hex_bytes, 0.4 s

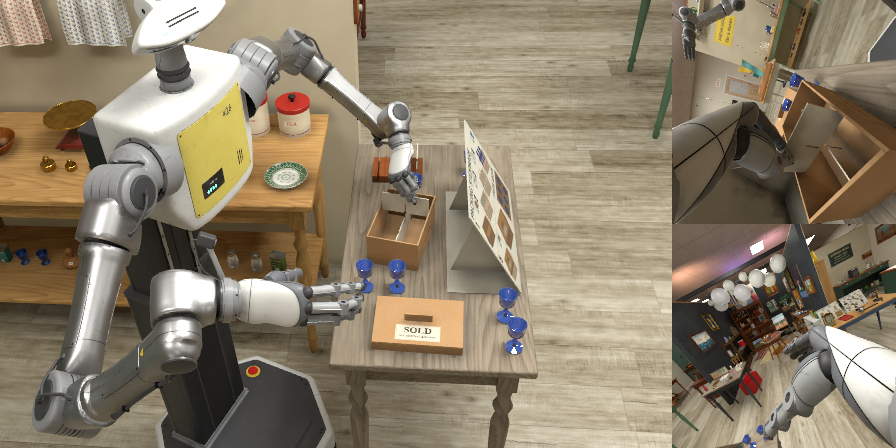R -64 828 800, 59 43 69, 79 -14 -59, 104, tips 9 -10 133, 25 112 135, 7 113 135, -11 113 131. L 141 1303 1562, 48 82 -32, 38 13 92, 0, tips 18 -45 133, 18 -56 135, 7 -48 67, -12 -46 60. Base. Camera 2238, -4 66 75, 100 6 0

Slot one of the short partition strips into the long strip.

800800800800800800000800800800800800800800800800800800800823802828800800800FFF800800800800800800800800800800800800800800800
